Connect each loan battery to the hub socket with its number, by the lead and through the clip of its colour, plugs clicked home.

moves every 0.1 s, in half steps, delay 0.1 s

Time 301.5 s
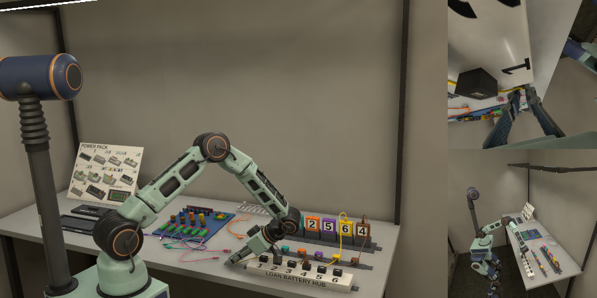C515 R494689598432565534456500410014e484579564

R499464513
R502452528500498500500
R508450555500494500500
R512458577500490500500
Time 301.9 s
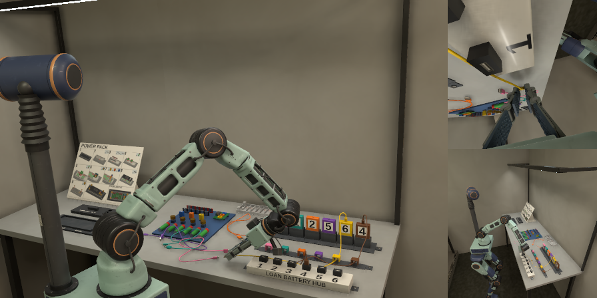C515 R495681602432565533457501410014e481575565

R516472591498488499500
R520482592498484496500
R529488573501474493500
R534490549502462489500
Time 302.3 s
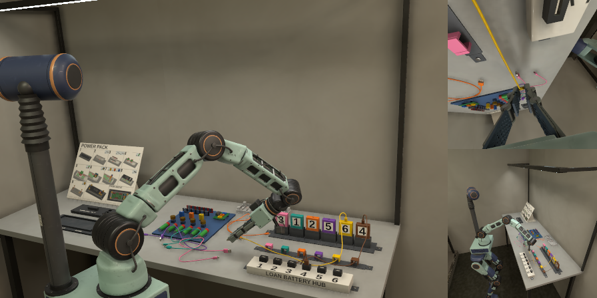C515 R499674621430567523469500405014e481584573

R540488511500448484500
R543484484500440482500
R546480466503436479500
R548480457505434476500
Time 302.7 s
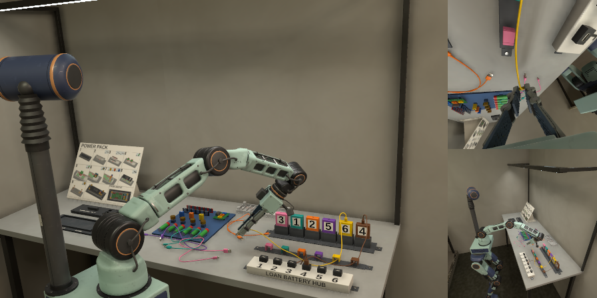C515 R508671622435576495509502400014e483596578

R548478449511438472500
R551476441516440466500e449410501
R552476434520444465500
R554478435523450464500
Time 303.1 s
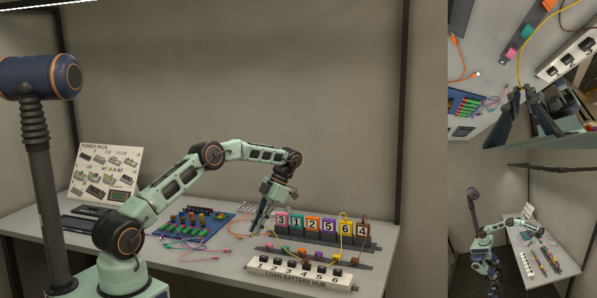C515 R519666611460589479553504415014e475581577

R565478435529454464500
R574476437534458464500
R587474438543462463500
R594476441547468464500
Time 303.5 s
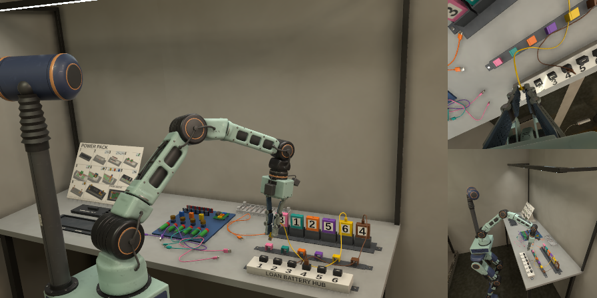C515 R534662596491599494579503439014e466559562

R601480442547476467500
R603486446545482470500
R607492448541488475500
R606500449536496481500
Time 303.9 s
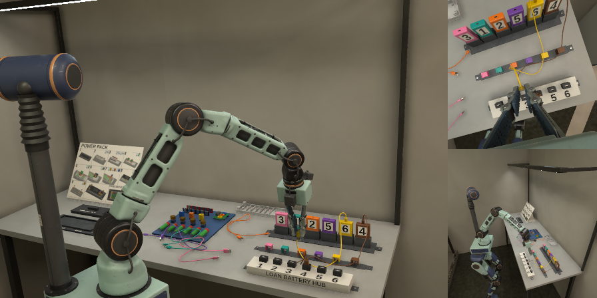C515 R556658584513595528589501455014e472554541

R591508447526498480500e547522446
R573512441516498479500
R544518438502498480500
R521526436490500481500
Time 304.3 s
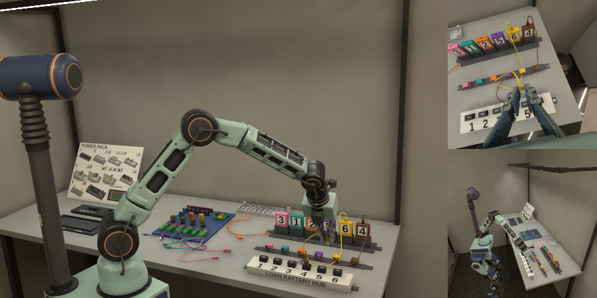C515 R574660571526586543590494457014e480557531

R502532452488500487500
R495532466492500493500
R494528479497500497500
R495518490
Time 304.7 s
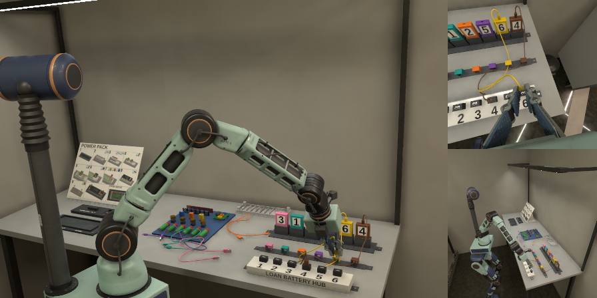C515 R575667561533586538590484458014e480557528

R497508497
hold
hold
hold
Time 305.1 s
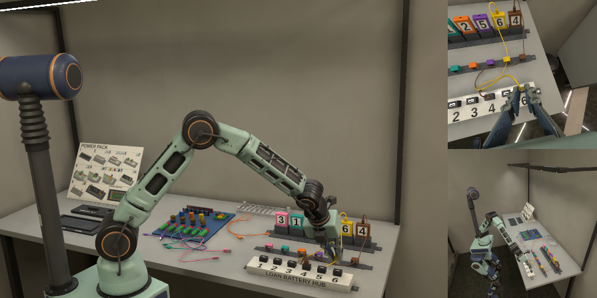C515 R574668560533586538589484458014e480557528

hold
hold
hold
hold
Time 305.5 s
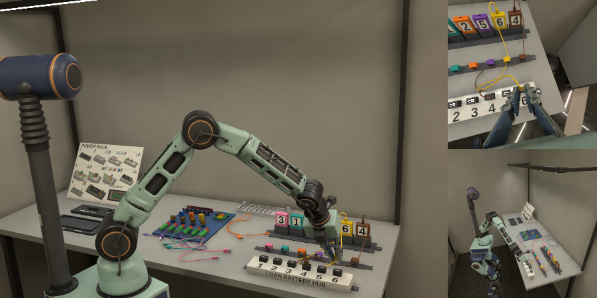C515 R574668560533586538590484458014e480557528

hold
hold
hold
hold
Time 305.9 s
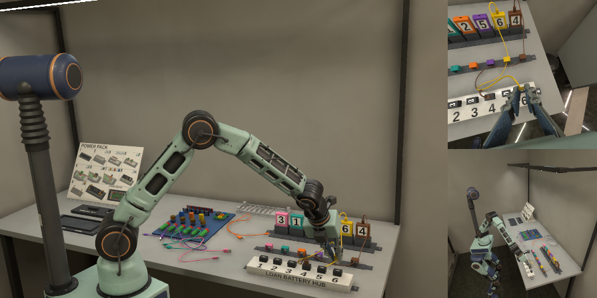C515 R574668560533586538590484458014e480557528

hold
hold
hold
hold
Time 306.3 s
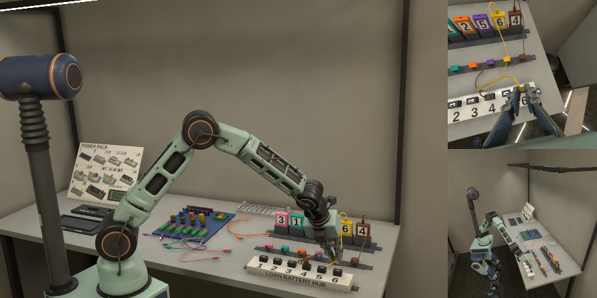C515 R574668560533586538590484458014e480557528

hold
R501510498
R501518498499500502500
R500522500
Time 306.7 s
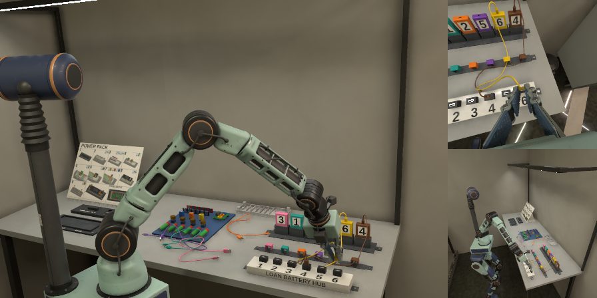C515 R574670560533587538590484459014e481558528

R502520501
R502514501
R502508501
R500506503
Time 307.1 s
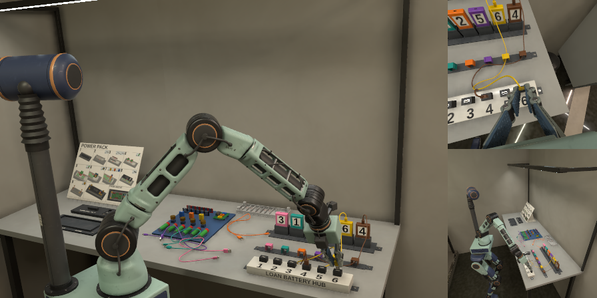C515 R575673561533587537590484459014e483560528

R500506503
hold
R500500503
R502500504
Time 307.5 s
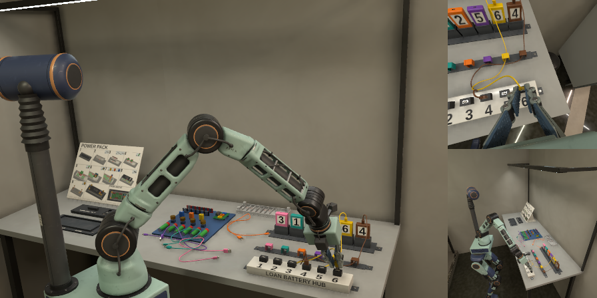C515 R575674561533587537590484459014e483560528

R502500504
R500500503
R496500502
hold
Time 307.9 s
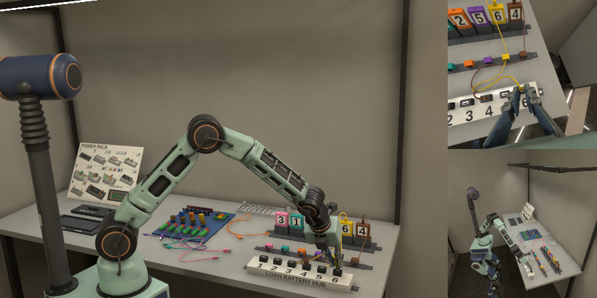C515 R575674562533587537590484459014e483560528

R496502499
R497504497509500502500
R500506494519500506500
R502506491523500507500
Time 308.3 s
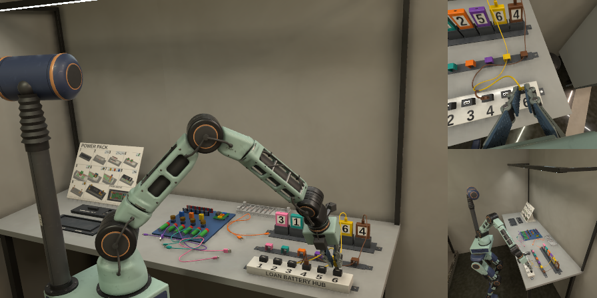C515 R574674562532585541590487458014e485561523

R504506490523500507500
R504508490522502506500
R504508493520502504500
R501508493517500502500
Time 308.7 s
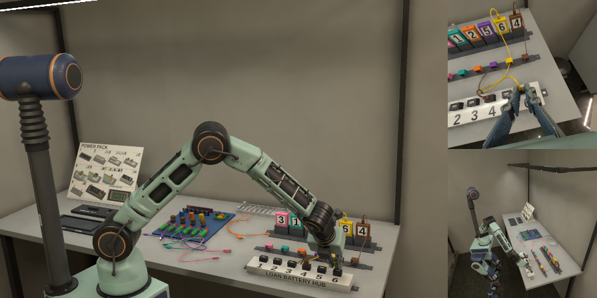C515 R575675560529577557590499456014e489565513

R500508494511500496500
R503510497500500500500
R504510498490500505500
R503514500488500505500
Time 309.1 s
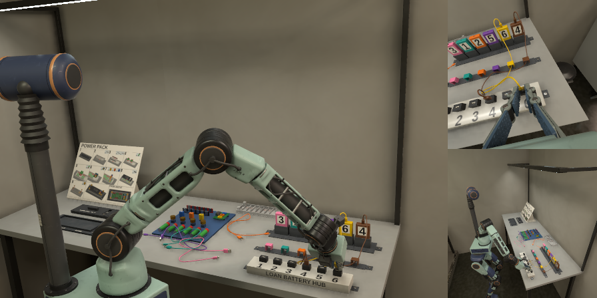C515 R575675559528574562590502457014e490567511

R501518498
hold
hold
hold
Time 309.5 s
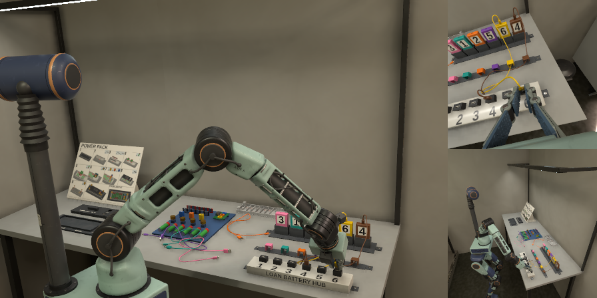C515 R575675559527575560590501457014e489567512

R501524498500502500500
R500530497504502498500
R501534498501500498500
R500536500496500502500
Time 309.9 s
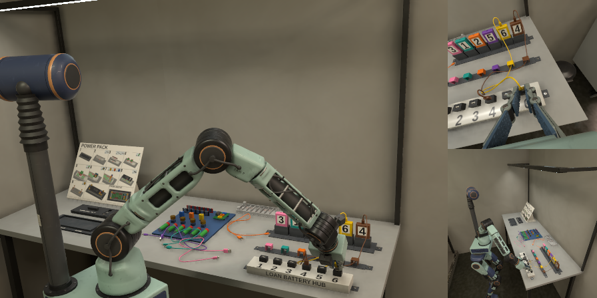C515 R575675559529572563590501457014e490568508

R502540501
R502544501
hold
hold
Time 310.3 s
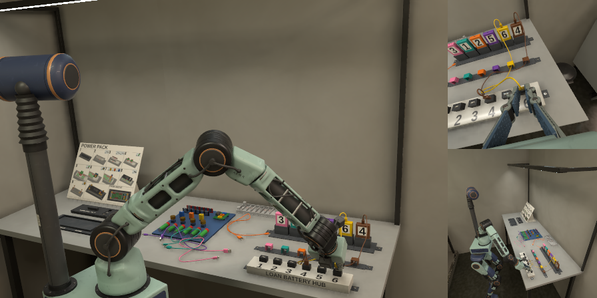C515 R575676558530571564590501457015e490568507

R503534505
R503526505
R503522505496500502500
R503518505
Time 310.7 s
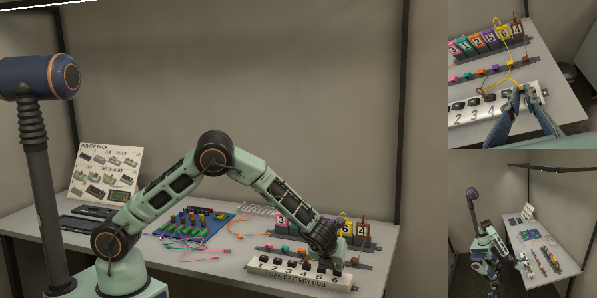C515 R575676558529572563590501457014e490568508

hold
R503516505
hold
hold
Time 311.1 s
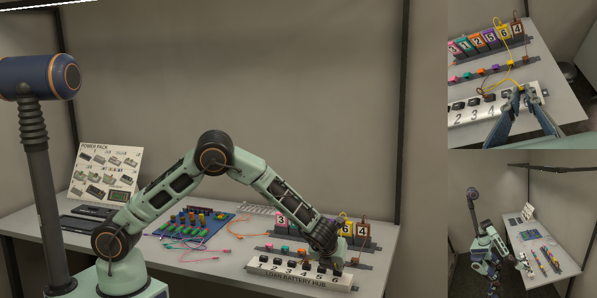C515 R575676558529572563590501457014e490568508

R502516504497502500510
R502508501499500502508
R502502501
R503488500495500503500
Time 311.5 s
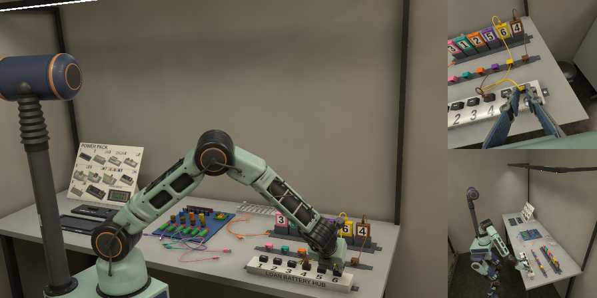C515 R575677559528572563590502457022e490568508

R502488501489502504500
R503492505
hold
hold
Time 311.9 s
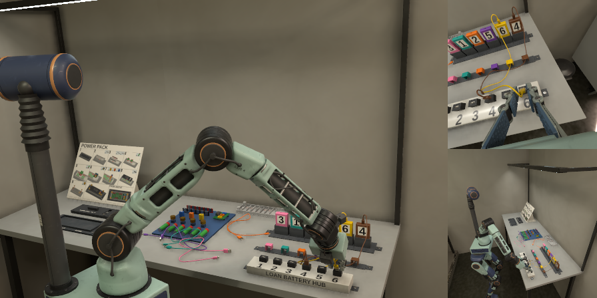C515 R575675559528576559590501456022e489566512

R500502500500500500478
hold
hold
hold
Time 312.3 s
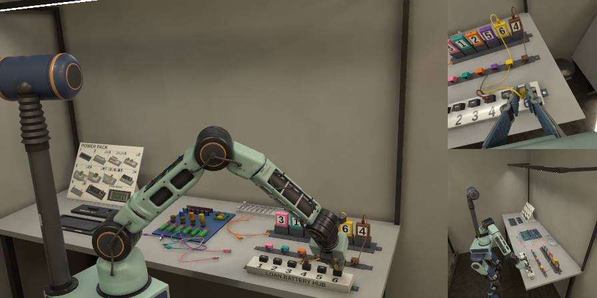C515 R575675559528576559590501456015e489566512

hold
hold
hold
hold
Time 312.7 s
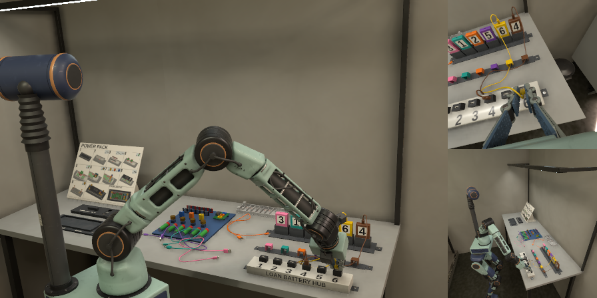C515 R575675559528576559590501456014e489566512

hold
R500506500498500499500
R500510500
R500516500
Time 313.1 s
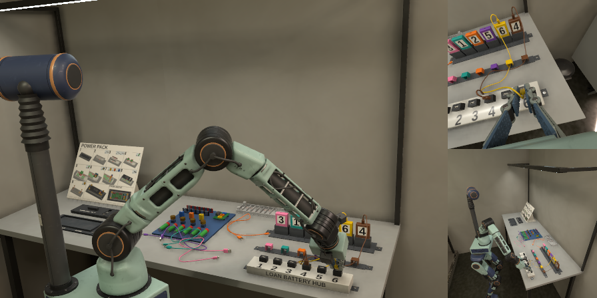C515 R575675559528576559590500456014e489566512

R500522500
R500528500
R502532501
R502534504
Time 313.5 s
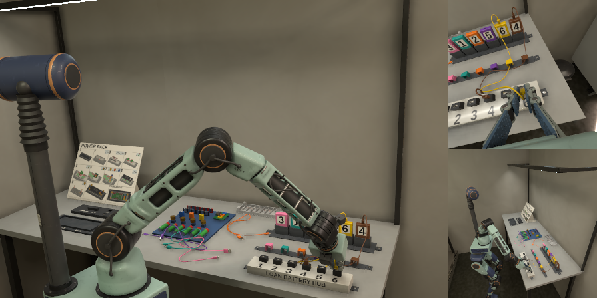C515 R575676558528575560590500457015e490567510

R503532508495502503500
R504526511490500505500
R505522512486500507500
R507520514484500510500
